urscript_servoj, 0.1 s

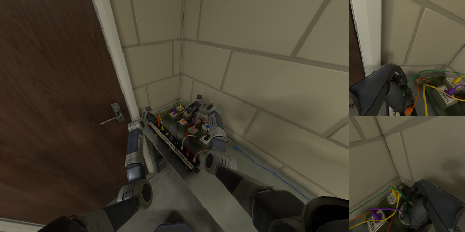R joints -1 55 22 38 24 -44 13, 786 -165 94, 33 70 -64, 90 -43 1, 8, tips 17 31 106, 18 63 108, 6 43 74, -10 41 63, -22 39 59. L joints -25 43 36 59 -1 -38 37, 737 77 70, 45 -64 -63, -82 -57 -1, 6, tips 19 -31 105, 20 -60 107, 7 -45 65, -10 -42 57, -22 -41 51. Torso joints 605. Base. Camera 118 -7 624, 75 -6 -66, -8 -100 0
servoj([-0.0153, 0.9654, 0.3759, 0.6670, 0.4222, -0.7720, 0.2246]) # right
rq_move(235) # right
set_thumb([0.017, 0.031, 0.106]) # right
set_index([0.018, 0.063, 0.108]) # right
set_middle([0.006, 0.043, 0.074]) # right
set_ring([-0.010, 0.041, 0.063]) # right
set_little([-0.022, 0.039, 0.059]) # right
servoj([-0.4448, 0.7432, 0.6327, 1.0332, -0.0095, -0.6679, 0.6452]) # left
rq_move(239) # left
set_thumb([0.019, -0.031, 0.105]) # left
set_index([0.020, -0.060, 0.107]) # left
set_middle([0.007, -0.045, 0.065]) # left
set_ring([-0.010, -0.042, 0.057]) # left
set_little([-0.022, -0.041, 0.051]) # left
set_torso([0.605])
set_base([0.000, 0.000, 0.0000])

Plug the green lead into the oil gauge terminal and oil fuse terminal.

servoj([-0.0160, 0.9640, 0.3794, 0.6753, 0.4263, -0.7792, 0.2306]) # right
rq_move(237) # right
set_thumb([0.017, 0.031, 0.107]) # right
set_index([0.017, 0.063, 0.108]) # right
set_middle([0.006, 0.043, 0.073]) # right
set_ring([-0.010, 0.041, 0.065]) # right
set_little([-0.021, 0.039, 0.059]) # right
servoj([-0.4444, 0.7464, 0.6322, 1.0387, -0.0117, -0.6758, 0.6468]) # left
rq_move(241) # left
set_thumb([0.019, -0.032, 0.106]) # left
set_index([0.019, -0.062, 0.107]) # left
set_middle([0.007, -0.043, 0.072]) # left
set_ring([-0.010, -0.041, 0.062]) # left
set_little([-0.022, -0.039, 0.056]) # left
set_base([0.000, 0.000, 0.0001])
